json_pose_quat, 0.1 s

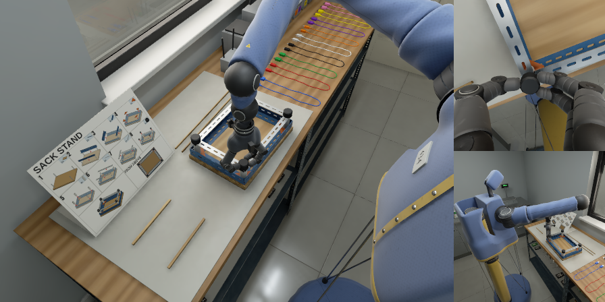R 564 -190 112, -1 0 -100, -65 -76 0, 26, tips 0 -26 159, 15 22 160, -15 23 160. Base. Camera 369 443 987, 24 -59 -77, -94 -35 -2
{"arm": {"position": [0.564, -0.190, 0.112], "rotation": [0.001, 0.939, -0.345, -0.003], "gripper": 0.026, "thumb": [0.000, -0.026, 0.159], "index": [0.015, 0.022, 0.160], "middle": [-0.015, 0.023, 0.160]}, "base": [0.000, 0.000, 0.000]}

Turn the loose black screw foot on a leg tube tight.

{"arm": {"position": [0.565, -0.191, 0.111], "rotation": [0.003, 0.849, -0.529, 0.000], "gripper": 0.011, "thumb": [0.000, -0.019, 0.156], "index": [0.015, 0.016, 0.158], "middle": [-0.015, 0.016, 0.158]}}
